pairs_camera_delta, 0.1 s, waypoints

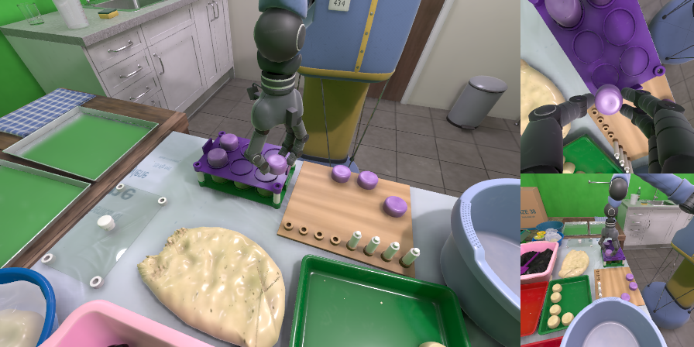R 36 -30 559, 2 70 72, 81 -44 40, 42, tips 0 -32 177, 15 32 178, -15 32 177. Camera 520, -2 -69 -72

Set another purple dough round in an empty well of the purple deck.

position x=-64 y=-21 z=+24 rotation rx=+0.3 ry=+0.1 rz=+0.5 grip=-15 thumb thumb_x=+0 thumb_y=+3 thumb_z=-1 index index_x=+0 index_y=-3 index_z=-1 middle middle_x=+0 middle_y=-2 middle_z=+0
